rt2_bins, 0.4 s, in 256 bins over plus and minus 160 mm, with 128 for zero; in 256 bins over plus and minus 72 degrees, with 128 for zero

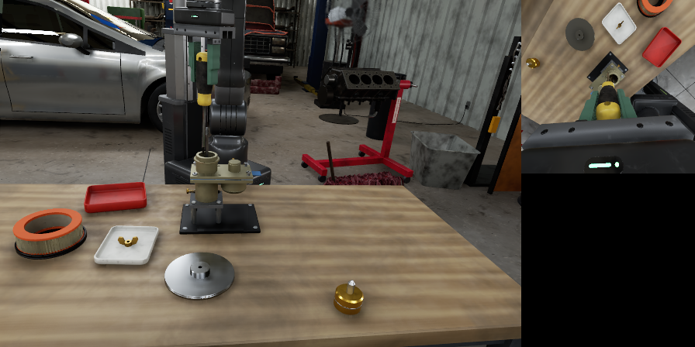R 332 -358 336, 0 1 -100, -100 -10 -1, 32. Base. Camera 863 -846 439, -56 73 -39, 77 63 7

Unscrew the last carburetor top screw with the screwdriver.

0 116 118 119 128 128 38 204 128 128 128
